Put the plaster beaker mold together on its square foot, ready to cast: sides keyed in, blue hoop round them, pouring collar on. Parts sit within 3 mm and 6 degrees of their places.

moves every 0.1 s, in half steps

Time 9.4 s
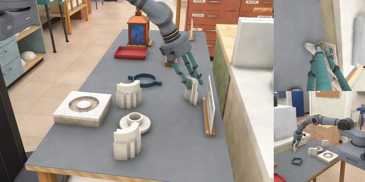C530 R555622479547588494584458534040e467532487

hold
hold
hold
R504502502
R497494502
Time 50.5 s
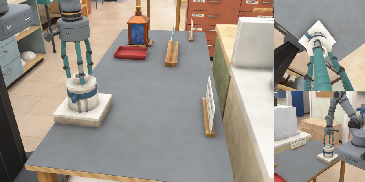C530 R448603460500600500598500481072e424476464

R489440502
R479420504
R468412506
R464418507
R470438505
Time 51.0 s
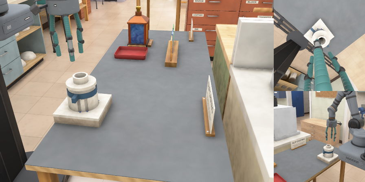C530 R441582461501600499598499481072e404464467

R481460503
R491480501
hold
hold
hold
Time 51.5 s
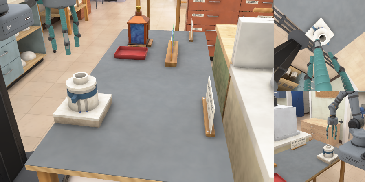C530 R439578461500600499598500481072e397462468

hold
hold
hold
hold
hold
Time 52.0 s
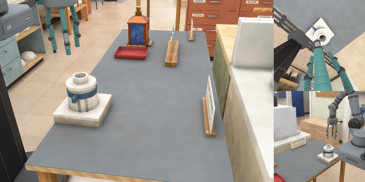C530 R439578461500600499598500481072e398462468

hold
hold
hold
hold
hold
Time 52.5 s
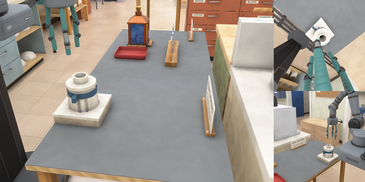C530 R439578461500600499598500481072e398462468

done
